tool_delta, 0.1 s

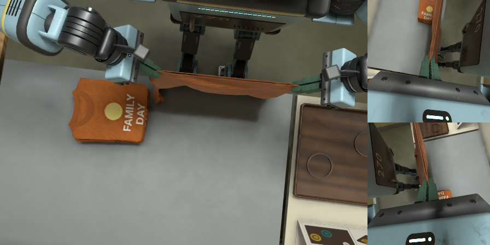R -64 797 206, 56 82 -14, -12 -8 -99, 3. L 261 794 171, -58 82 1, 13 8 99, 2. Base. Camera 2002, 0 99 11, 100 0 0

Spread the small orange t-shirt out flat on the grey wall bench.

R496508508502500501502 L494491506498500499498 B500500500
